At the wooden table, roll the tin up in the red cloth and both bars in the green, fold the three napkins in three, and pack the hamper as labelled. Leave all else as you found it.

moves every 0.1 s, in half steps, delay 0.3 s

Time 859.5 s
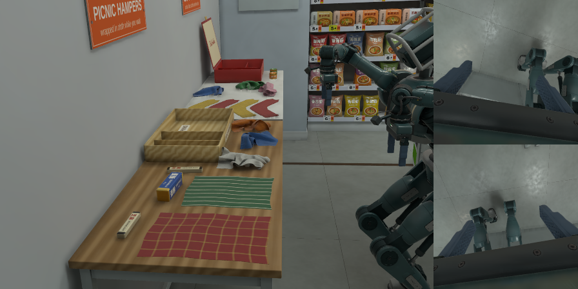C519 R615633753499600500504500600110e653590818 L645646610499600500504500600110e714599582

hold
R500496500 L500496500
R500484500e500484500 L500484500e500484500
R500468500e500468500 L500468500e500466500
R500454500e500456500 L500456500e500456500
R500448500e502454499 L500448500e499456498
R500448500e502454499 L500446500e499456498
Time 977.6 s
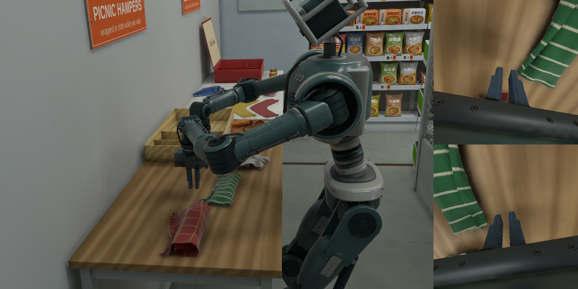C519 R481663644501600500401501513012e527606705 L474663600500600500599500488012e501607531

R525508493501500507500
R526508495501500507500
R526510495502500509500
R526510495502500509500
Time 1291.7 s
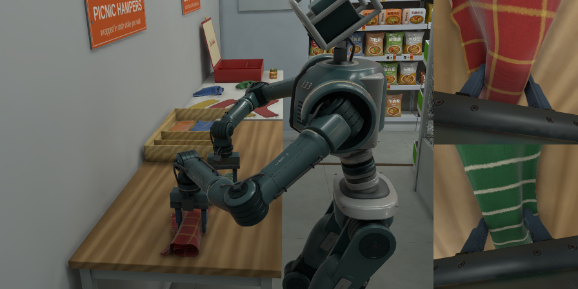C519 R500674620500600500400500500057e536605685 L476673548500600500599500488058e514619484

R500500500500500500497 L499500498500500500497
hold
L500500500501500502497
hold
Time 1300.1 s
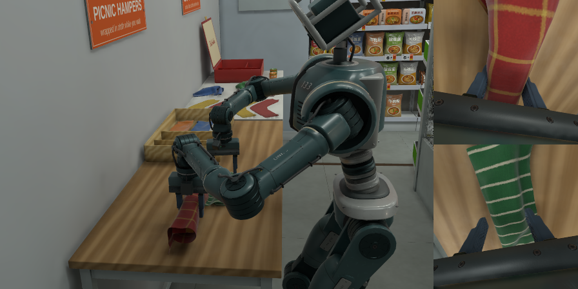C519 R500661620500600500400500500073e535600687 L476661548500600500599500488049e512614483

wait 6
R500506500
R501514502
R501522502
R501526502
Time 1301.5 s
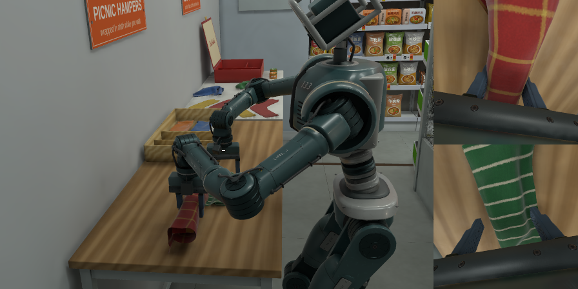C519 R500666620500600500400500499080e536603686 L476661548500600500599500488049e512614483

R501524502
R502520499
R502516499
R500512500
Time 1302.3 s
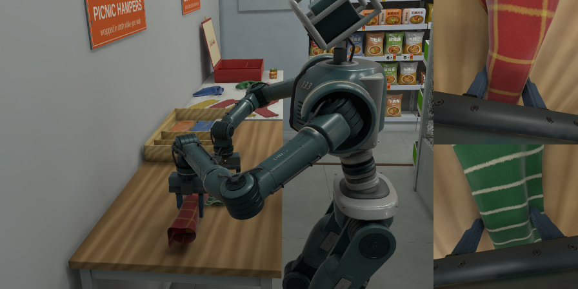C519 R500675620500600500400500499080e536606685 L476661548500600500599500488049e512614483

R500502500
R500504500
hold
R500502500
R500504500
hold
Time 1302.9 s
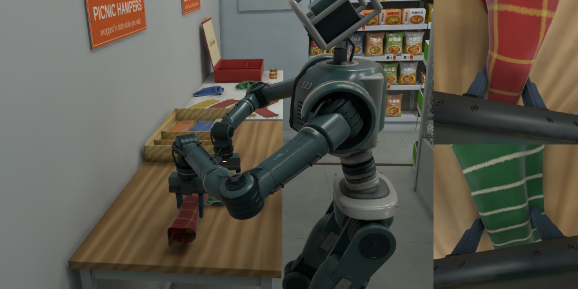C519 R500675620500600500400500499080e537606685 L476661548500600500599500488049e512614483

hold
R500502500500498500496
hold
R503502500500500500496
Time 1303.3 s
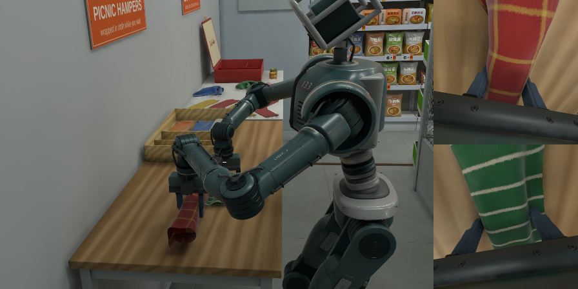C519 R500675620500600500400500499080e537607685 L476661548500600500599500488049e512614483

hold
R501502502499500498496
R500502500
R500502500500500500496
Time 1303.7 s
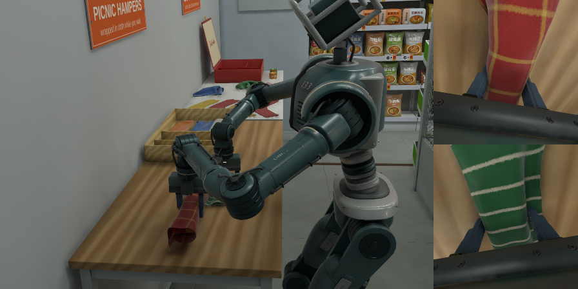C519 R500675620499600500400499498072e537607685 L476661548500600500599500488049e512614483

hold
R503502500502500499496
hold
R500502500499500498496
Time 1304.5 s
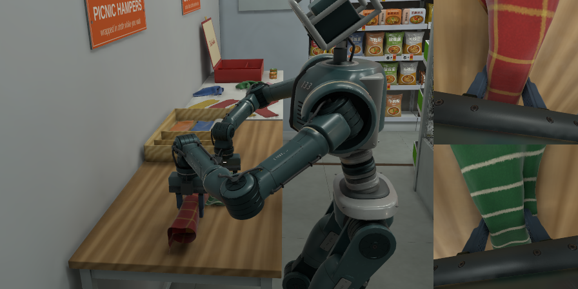C519 R500675620499600500400499498057e537607686 L476661548500600500599500488049e512614483

hold
hold
hold
hold
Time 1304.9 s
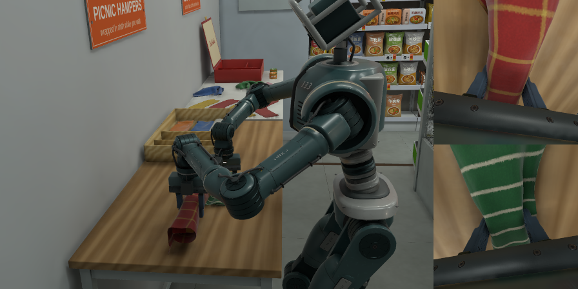C519 R500675620500600500400500498054e536607685 L476661548500600500599500488049e512614483

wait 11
R500500500
R500496500
R500492500
R500490500
R500488500
R500488500
R500488500
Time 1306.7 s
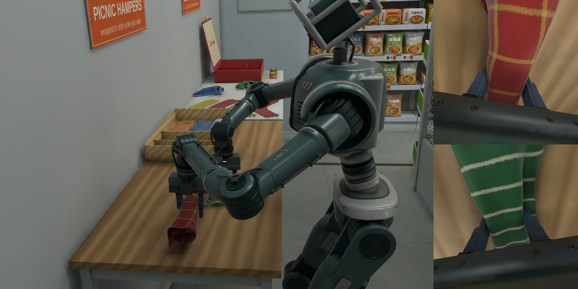C519 R500674620500600500400500498054e536606685 L476661548500600500599500488049e512614483

R500490500
R500492500
hold
R500498500
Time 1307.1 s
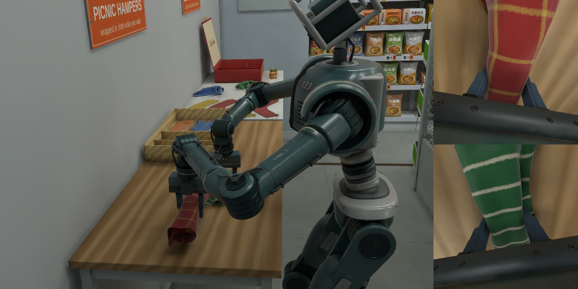C519 R500672620500600500400500498054e536605686 L476661548500600500599500488049e512614483

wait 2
R499488498500502500500 L500490500500498500500
R497476500 L499480498
R496464498500504500500 L498468497500496500500
R496458498500506500500 L496462495500494500500
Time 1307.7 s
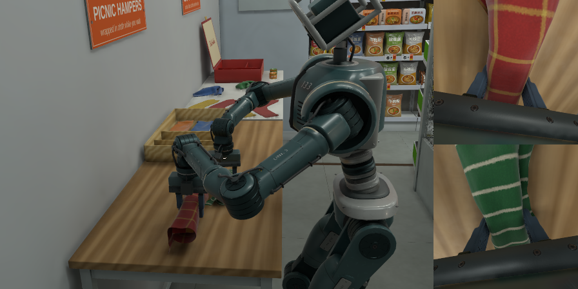C519 R500671620500600500400500499054e536605686 L476660548500600500599500488049e512613483

R493454498500506500500 L496458495500490500500
R493454498500508500500 L493458495500488500500
R488454494500514500500 L491462495500482500500
R482458494500520500500 L489470493500476500500e492478499
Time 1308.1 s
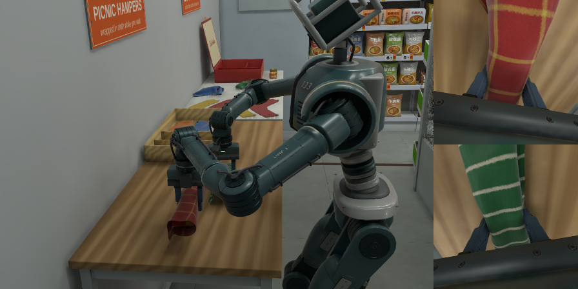C519 R499663620500600500400500502054e535602686 L475653547500600500600500493049e511611483

R477466493500524500500 L489478496500474500500e490472497
R477472493500526500500 L488482494500474500500e492476499
R477480493500528500500 L488484494500476500500
R475484491500528500500 L488488494500476500500
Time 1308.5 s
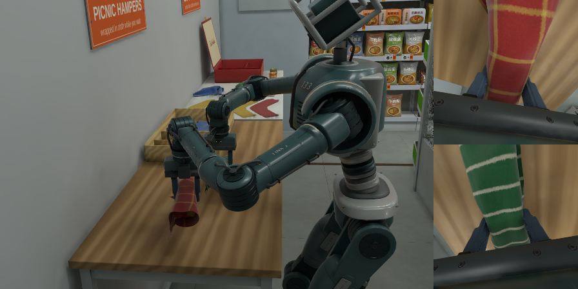C519 R496654619500600500401500515054e533599685 L473646546500600500600500508049e509606482

R475488491500528500500 L489490496500474500500
R475490491500528500500 L489490496500474500500
R474492493500528500500 L489490496500474500500
R474494493500528500500 L489492496500476500500e494486502
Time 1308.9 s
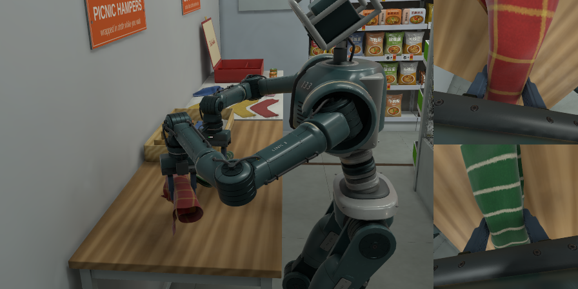C519 R490650617500600500407500537054e530598682 L470644545500600500596500528049e508605482

R475494491498528501500 L490492497500476500500e495476497
R477494493498528501500 L489492496500474500500e494480499
R477494493500528500500 L489492496500474500500
R475494491500530500500 L489494496500476500500
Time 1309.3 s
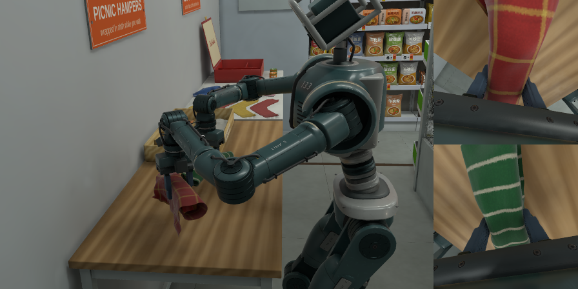C519 R485649615500600500416500554054e527598678 L468642544500600500590500543049e508602482

R475494491500530500500 L489494496500476500500
R475494491500528500500e486492483 L489494496500474500500
R475494494500528500500 L489494496500474500500
R475494491500528500500 L488494497500476500500
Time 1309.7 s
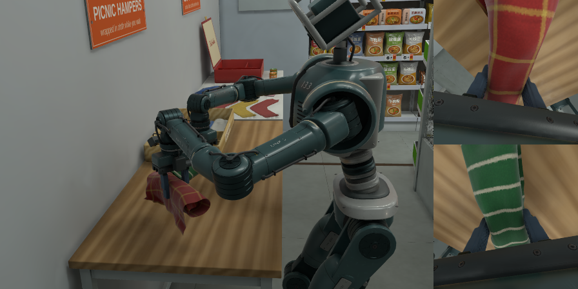C519 R480648613500600500429500570054e525598675 L466641544500600500581500559049e507601483

R477494493500528500500 L488494497500476500500
R475494491500528500500 L490494497498474501500
R474494493500528500500 L489496496498474501500
R474494493500528500500 L489496496500474500500
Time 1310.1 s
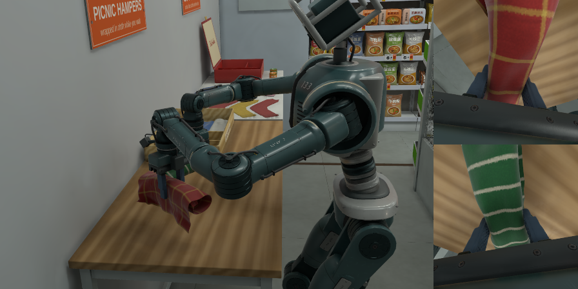C519 R475647612500600500445500583054e522597671 L463640543500600500569500573049e506601484

R477494493500528500500 L489494496500476500500
R475494491500528500500 L489494496500476500500
R475492491500528500500 L489494496501474502500
R475492491500528500500 L489494496501474502500
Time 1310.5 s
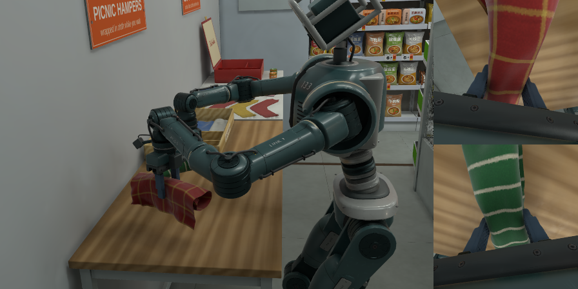C519 R470646610500600500463500593054e520596667 L461639542500600500554500584049e506601485

R477494493501528502500 L489494496500474500500
R475494494501528502500 L488494497500476500500
R474494493500528500500 L488494497500476500500
R475494491500528500500 L489494496500476500500
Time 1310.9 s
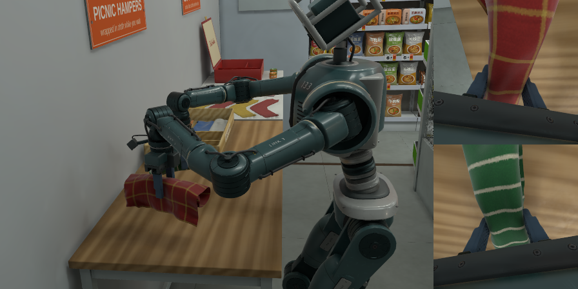C519 R465645609500600500483500598054e518596663 L459638541500600500537500593049e506601485

R479494493500526500500 L492496496500478500500
R482494494498522501500 L493496498500480500500
R486496496498516501500 L493496498500484500500
R489498496500510500500 L494496499500490500500
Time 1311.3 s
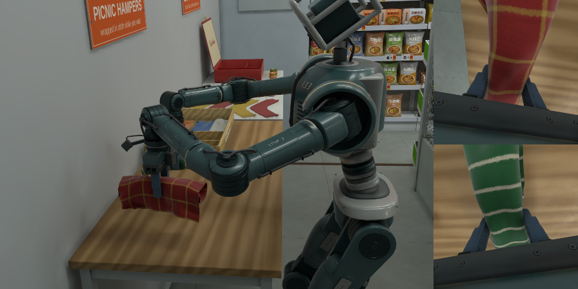C519 R460644607500600500503500600054e516595658 L457637540500600500521500598049e505601486

R493498498500506500500 L497498500500494500500
L500498500
hold
hold
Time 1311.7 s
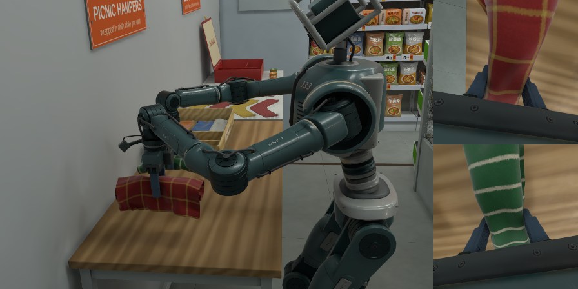C519 R458643606500600500512500599054e515595656 L455637540500600500512500599049e505601487

hold
hold
hold
hold
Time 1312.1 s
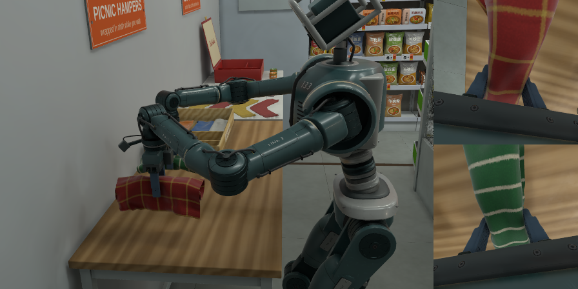C519 R457643606500600500512500599054e515595656 L455637540500600500512500599049e505601487

hold
hold
R500488500e498488501
R500480500e498484501
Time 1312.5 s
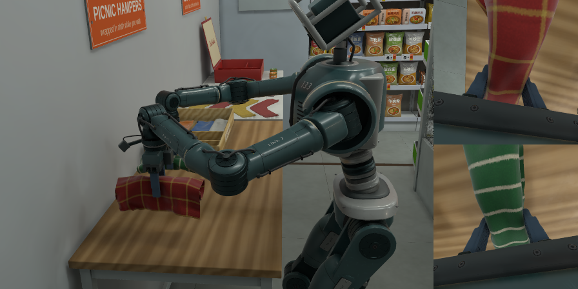C519 R457643606500600500512500599054e515595656 L455637540500600500512500599049e505601487

R500474500e497484500
R503478500
R502484499
hold
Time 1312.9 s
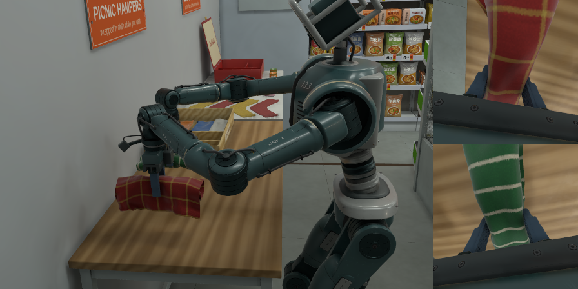C519 R457640606500600500512500599054e515592656 L455637540500600500512500599049e505601487

R500498500
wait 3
B500499500
B500498500
B500496500
B500494500
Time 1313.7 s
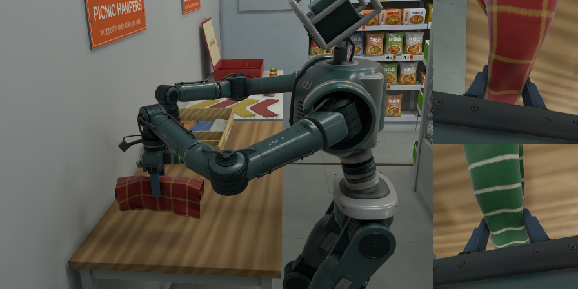C519 R458638606500600500512500599054e515591656 L455637540500600500512500599049e505601487

B501493500
B501492500
B501491500
B500490500
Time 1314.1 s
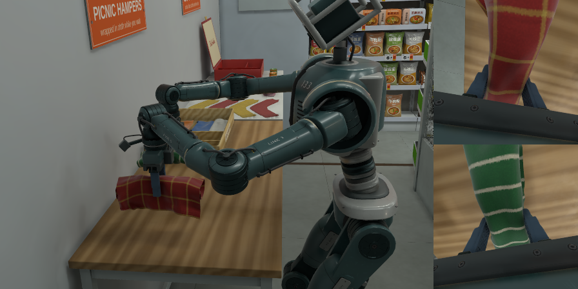C519 R458638608500600500512500599054e515591658 L456637542500600500512500599049e505601489

B500489500
B500489500
B501490500
B501490500
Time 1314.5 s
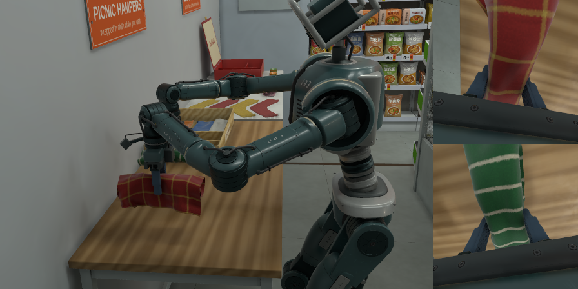C519 R458638612500600500512500599054e515591663 L456637546500600500512500599049e505601493

B501491500
B500492500
B500493500
B500494500
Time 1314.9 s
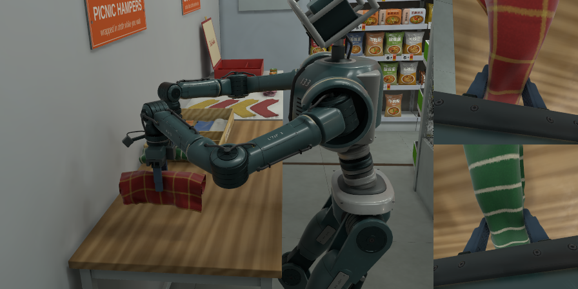C519 R458638616500600500512500599054e515591667 L456637550500600500512500599049e506601498

B501495500
hold
hold
B500499500
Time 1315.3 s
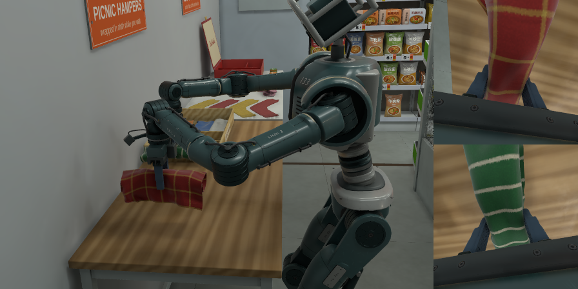C519 R459638619500600500512500599054e516591669 L457637553500600500512500599049e506601500

B500498501
B500496501
B500494500
B500492500
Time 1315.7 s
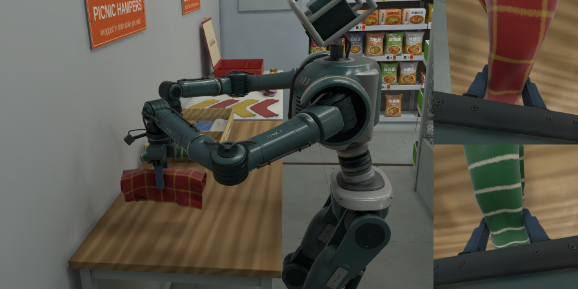C519 R459638620500600500512500599054e516591670 L456637554500600500512500599049e506601501

B500491500
B501491500
B501490500
B501490500
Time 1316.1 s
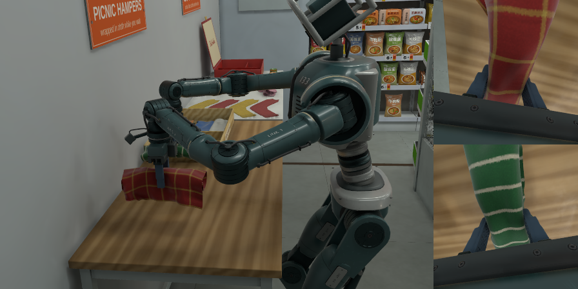C519 R459638622500600500512500599054e516591673 L457637556500600500512500599049e506601504

B500489500
B500490500
B500490500
B501491500
